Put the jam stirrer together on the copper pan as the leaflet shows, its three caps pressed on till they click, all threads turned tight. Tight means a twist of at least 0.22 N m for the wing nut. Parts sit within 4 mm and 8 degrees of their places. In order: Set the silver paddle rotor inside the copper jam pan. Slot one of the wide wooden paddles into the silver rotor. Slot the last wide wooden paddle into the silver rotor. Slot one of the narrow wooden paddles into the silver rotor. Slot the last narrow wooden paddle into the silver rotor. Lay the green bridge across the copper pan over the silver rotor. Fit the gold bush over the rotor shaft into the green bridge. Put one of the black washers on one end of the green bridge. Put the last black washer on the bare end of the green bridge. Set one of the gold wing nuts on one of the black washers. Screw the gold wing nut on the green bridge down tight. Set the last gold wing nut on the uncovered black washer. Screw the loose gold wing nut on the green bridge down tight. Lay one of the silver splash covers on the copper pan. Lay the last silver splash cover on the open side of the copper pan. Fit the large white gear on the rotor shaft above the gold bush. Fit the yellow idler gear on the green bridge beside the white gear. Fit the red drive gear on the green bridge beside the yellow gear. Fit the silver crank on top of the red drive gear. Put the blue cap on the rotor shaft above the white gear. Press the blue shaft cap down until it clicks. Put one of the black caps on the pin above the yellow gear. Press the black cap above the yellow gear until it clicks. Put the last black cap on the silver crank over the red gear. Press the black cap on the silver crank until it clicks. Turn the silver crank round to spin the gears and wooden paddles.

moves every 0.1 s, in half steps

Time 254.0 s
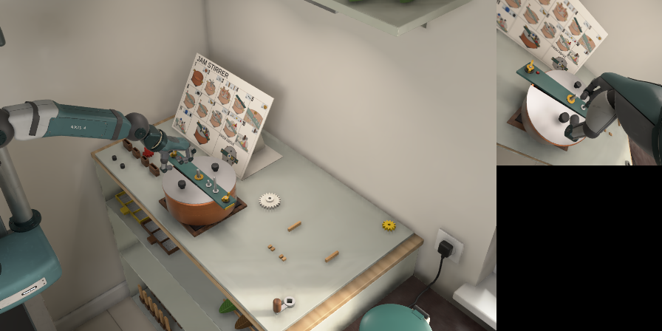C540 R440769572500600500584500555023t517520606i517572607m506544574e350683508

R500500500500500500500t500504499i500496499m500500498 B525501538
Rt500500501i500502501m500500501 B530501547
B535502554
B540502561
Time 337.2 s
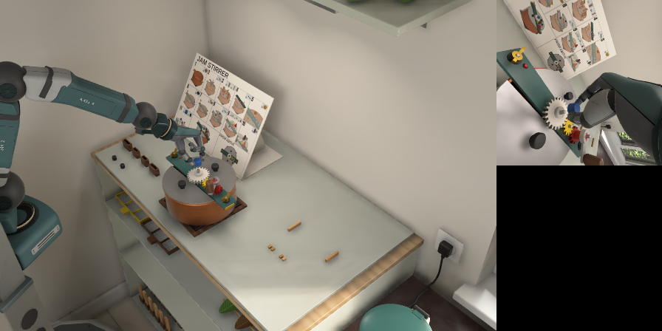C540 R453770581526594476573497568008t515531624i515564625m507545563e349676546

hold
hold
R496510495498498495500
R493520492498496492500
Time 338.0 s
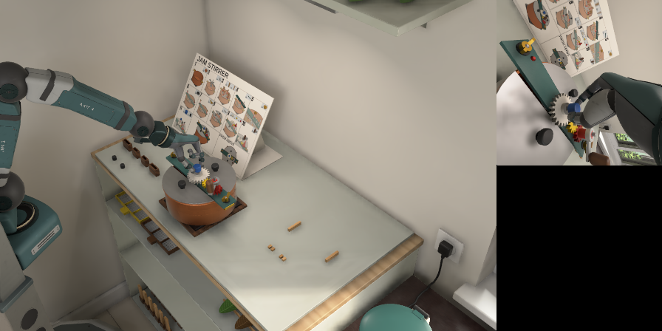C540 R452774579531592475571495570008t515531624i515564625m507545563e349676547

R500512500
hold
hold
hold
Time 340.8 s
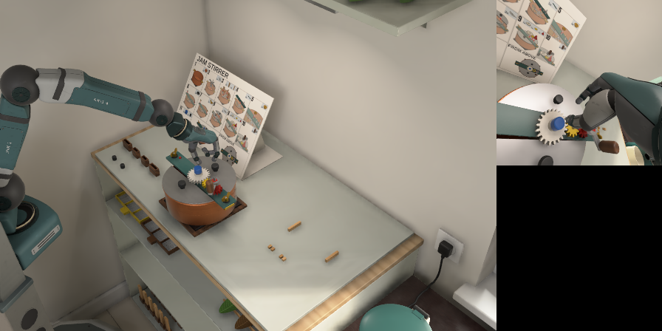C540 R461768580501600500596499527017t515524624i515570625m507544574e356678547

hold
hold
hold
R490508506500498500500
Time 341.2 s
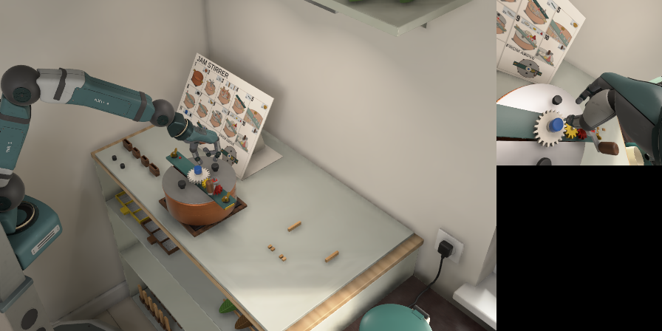C540 R461768580502600500596498527017t515524624i515570625m507544574e357679547

R481516510
R484518509500498500500
R494520503
R500524500
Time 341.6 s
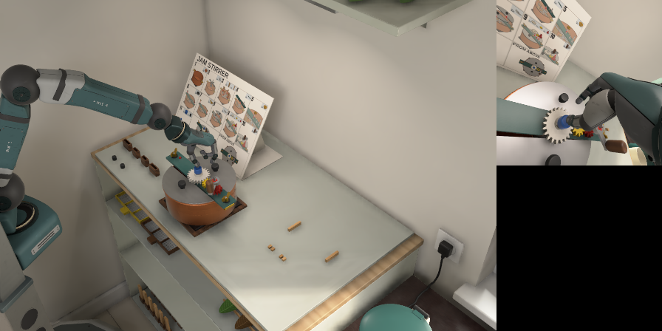C540 R459771581502600500596498528017t515524624i515570625m507544574e356679547

R500528500
R499534502
R502542501
R501542498
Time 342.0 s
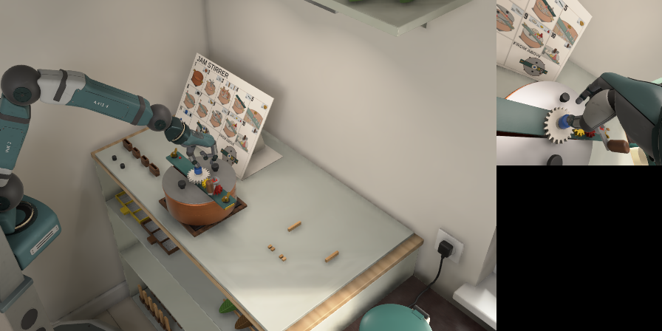C540 R459773581502600501596498528017t515525623i515570625m507544574e358679548

R501542498t500498502
hold
hold
R503520499t500497502
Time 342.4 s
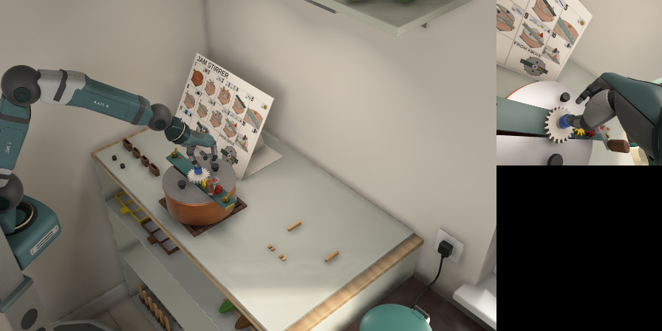C540 R458773581501600501596499528016t515526623i515570625m507544574e358679548

R503502499t500496502
R504508497t501495502
R501520498
R499534497t501497501
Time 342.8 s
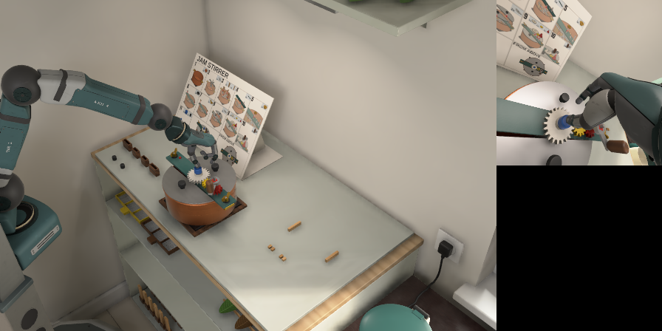C540 R459772581502600501596498528017t515524625i515570625m507544574e357679548

R500540500
R501520498
R496498498
R480492491t501495501
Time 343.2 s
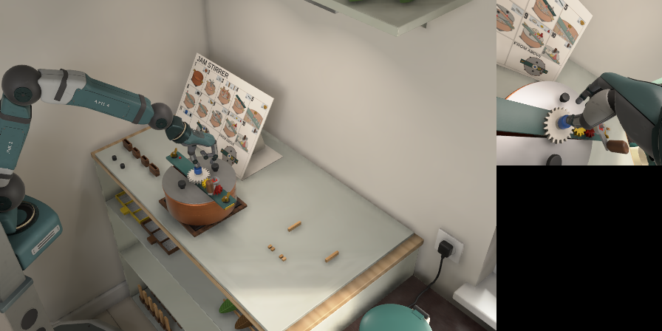C540 R458772581500600500596500528019t515523625i515570625m507544574e357679548

R460494486t501496500
R465514488t500501499
R485534494
R500532500
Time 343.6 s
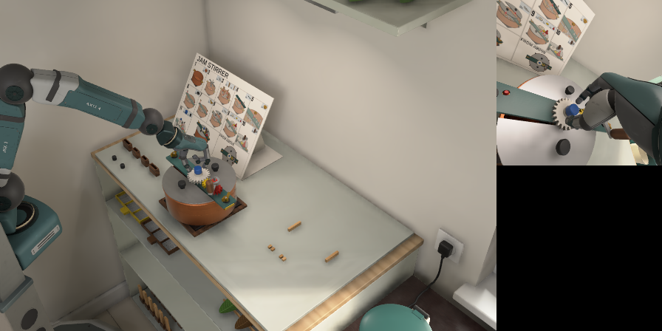C540 R453776579502600500596498528019t516523625i515570625m507544574e353677546

Rt499501499
hold
Rt500501500
Rt500504500i500495500
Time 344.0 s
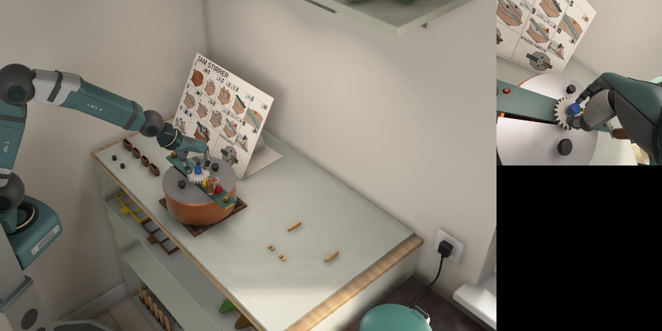C540 R453776580502600500596498528018t515524624i515569625m507544574e354677547

hold
Rt500505500i500495500
Rt500504500i500495500
Rt500504500i500499500
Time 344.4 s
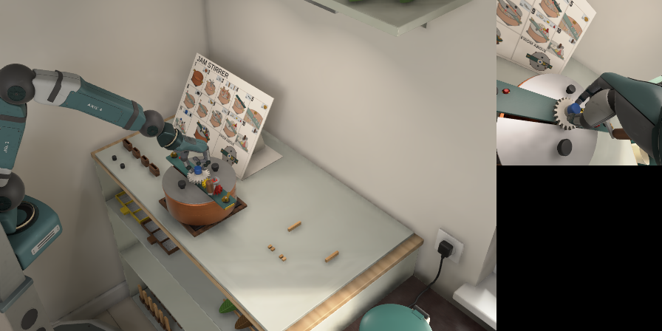C540 R453776580502600500596498528011t515528624i515565626m507544574e354677547

Rt500499500i500498500
Rt500503499i501495498m500500499
Rt500506499i501491498m500500497
Ri501492498
R498498499m500500497
R500494500t500506498m500500497
Rm500500497
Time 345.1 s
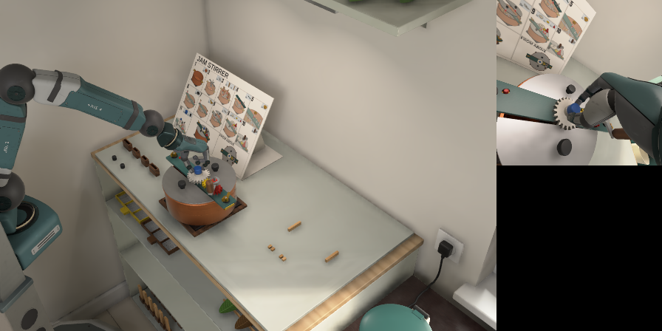C540 R453776579502600500596498528010t515529625i515564626m507544570e354677547

Rm500500497
hold
Rm500500497
Rt501505499i501495499
Rt500502500i500498500m499500500
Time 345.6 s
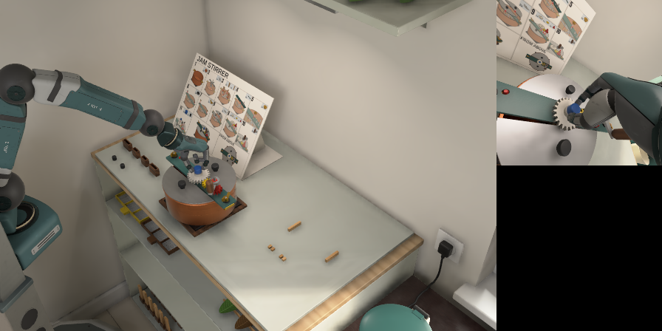C540 R453776580502600500596498528010t515529624i515564626m507544566e354677547

Rt500499500i500501500m500500502
Rt500497500i500503500
Rt500495500i500505500
Rt500494500i500507500m500500502
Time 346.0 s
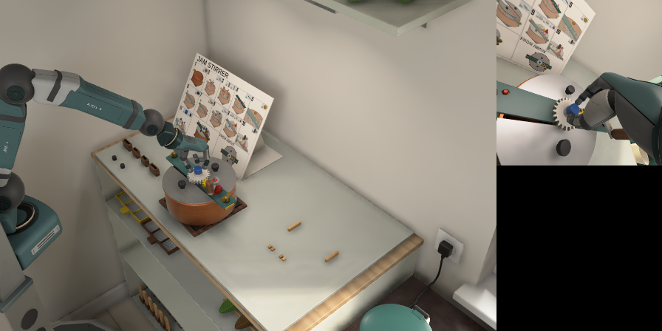C540 R453775580502600500596498528016t515525624i515568626m507544568e353677547

Rt500497500i500505500m500499504
hold
Rm499500504
hold
R498498499
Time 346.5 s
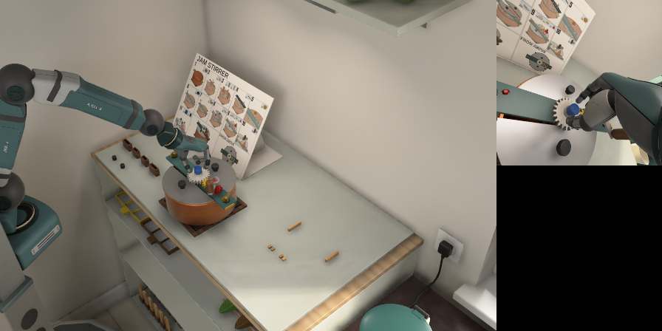C540 R453775580502600500596498528020t515523624i515572626m506544573e353677547

R498484499m500500501
R500470500
R500474500
R500488500
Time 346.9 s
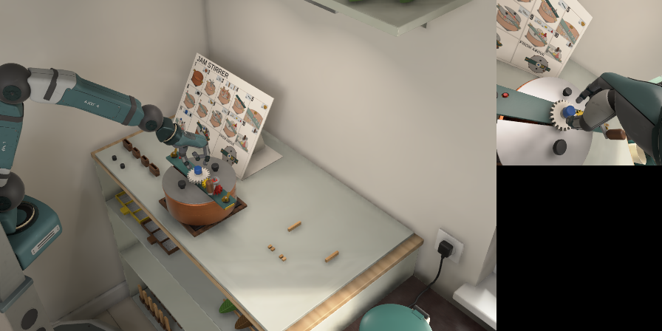C540 R453771579502600500596498528020t515523624i515572626m506543574e351676546

hold
hold
hold
Rt500496501i500504501m500500505
Rt500486502i502515502m499504522
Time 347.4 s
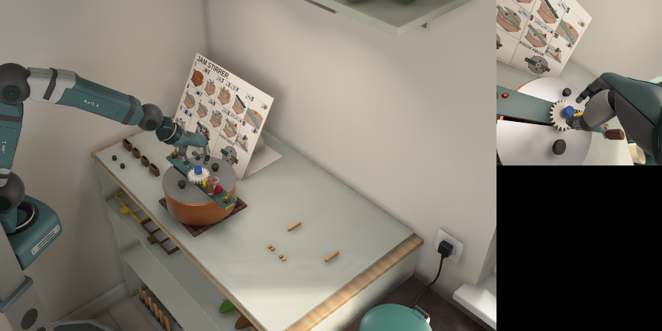C540 R453771579502600500596498528022t515521625i515574626m506543576e351676546

Rt500474500i505526500m498526543
Rt500470498i508528497m498551545
Rt501477497i506520497m501552530
Ri504511498m502541510
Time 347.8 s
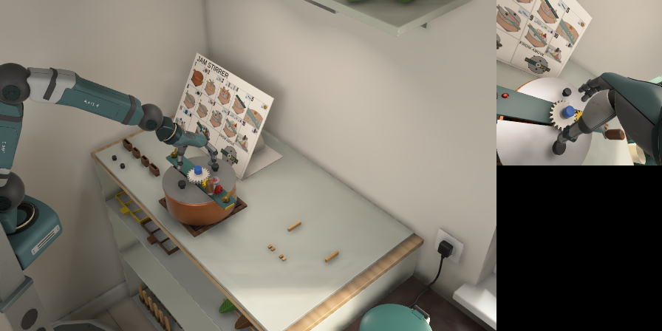C540 R453771579502600500596498528092t515491624i523604625m505592626e351676546

Rm502521501
hold
hold
hold
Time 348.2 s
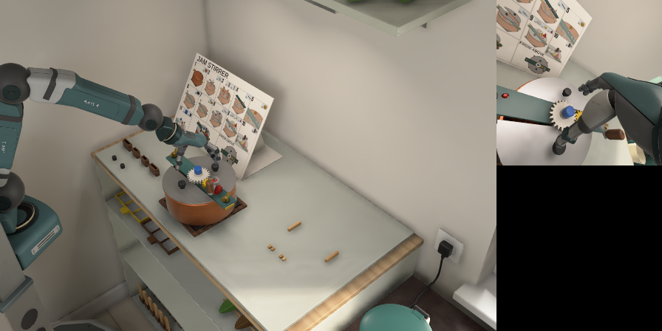C540 R453771579502600500596498528096t516488623i523604625m506606626e351676546

R464502529500492500500t500510502i500494501m500495500
R427506556500484500500t500516502i500488501m500489500
R403508571500478500500t499515501m500489500
R404508574499478502500t499511500m500489500
